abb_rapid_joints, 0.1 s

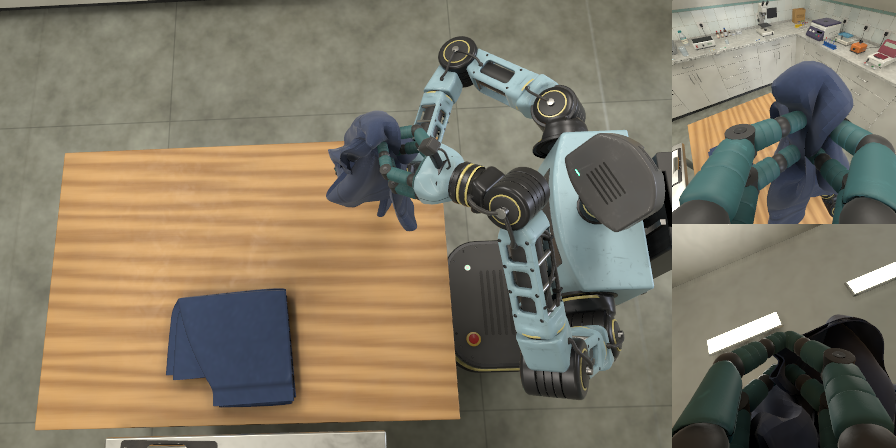R joints 60 49 -80 121 -75 -70 37, 523 -118 1216, 67 14 73, -35 93 14, 0, tips 19 -3 130, 19 5 133, -19 8 133, -19 -7 133. L joints 148 21 -81 68 104 -76 120, 463 0 1518, 78 -47 -42, -52 -85 -2, 2, tips 18 30 130, 19 12 124, -19 9 125, -19 27 130. Torso joints 682. Base. Camera 499 382 2420, 4 -30 -95, -100 2 -5
T_ROB_R: MoveAbsJ [60.0,49.4,-79.9,121.2,-74.6,-69.9,36.8], vmax, fine, tool0;
T_ROB_R: g_MoveTo 0.0;
T_ROB_R: Set_thumb [18.6,-3.2,130.4];
T_ROB_R: Set_index [18.6,5.5,132.7];
T_ROB_R: Set_middle [-18.6,7.7,133.0];
T_ROB_R: Set_ring [-18.6,-7.3,133.1];
T_ROB_L: MoveAbsJ [148.5,20.7,-81.4,68.4,103.7,-75.5,120.3], vmax, fine, tool0;
T_ROB_L: g_MoveTo 2.1;
T_ROB_L: Set_thumb [18.2,30.1,129.7];
T_ROB_L: Set_index [18.6,11.8,123.5];
T_ROB_L: Set_middle [-18.6,9.5,125.2];
T_ROB_L: Set_ring [-18.6,26.7,130.3];
Set_torso [681.9];
Set_base [0.0,0.0,0.0];

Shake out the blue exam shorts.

T_ROB_R: MoveAbsJ [61.5,56.4,-76.7,127.8,-60.1,-63.8,34.9], vmax, fine, tool0;
T_ROB_R: Set_thumb [18.6,24.3,110.5];
T_ROB_R: Set_index [18.6,-38.2,94.8];
T_ROB_R: Set_middle [-18.6,-37.8,94.9];
T_ROB_R: Set_ring [-18.6,38.0,94.2];
T_ROB_L: MoveAbsJ [144.7,24.8,-80.8,72.2,105.8,-76.7,116.8], vmax, fine, tool0;
T_ROB_L: g_MoveTo 0.0;
T_ROB_L: Set_thumb [18.5,1.8,119.5];
T_ROB_L: Set_index [18.6,35.7,101.0];
T_ROB_L: Set_middle [-18.6,36.0,100.1];
T_ROB_L: Set_ring [-18.6,-15.5,108.1];
Set_base [0.1,0.1,0.0];
